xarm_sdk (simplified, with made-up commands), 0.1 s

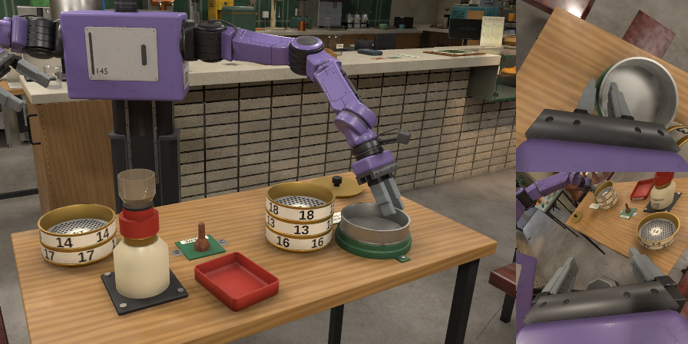R 487 -112 281, 2 85 -52, 92 -22 -33, 94. L 569 680 57, 40 39 -83, 69 -72 0, 25. Base. Camera 1564 365 491, -94 2 -34, 1 100 2
right.set_servo_cartesian([487.1, -112.2, 281.4, -147.9, -51.8, 50.1])
right.set_gripper_position(850)
left.set_servo_cartesian([568.7, 679.8, 56.9, -179.9, -34.0, 43.9])
left.set_gripper_position(229)
base.move(0.0, 0.0, 0.0)

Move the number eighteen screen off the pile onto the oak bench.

right.set_servo_cartesian([487.1, -112.3, 281.5, -147.9, -51.8, 50.1])
left.set_servo_cartesian([568.6, 675.0, 87.9, -179.8, -34.0, 43.6])
base.move(0.1, 0.0, 0.0)
